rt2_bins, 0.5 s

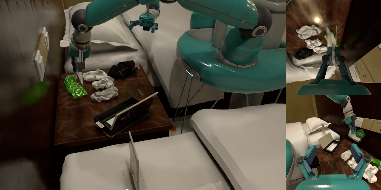R 374 -152 235, 49 87 -7, 87 -49 2, 96. L 673 14 162, 20 -41 -89, 98 0 21, 8. Camera 629 910 608, -20 -80 -56, -97 24 0

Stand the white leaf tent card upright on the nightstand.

0 128 128 128 128 128 128 0 141 109 47 128 128 127 255
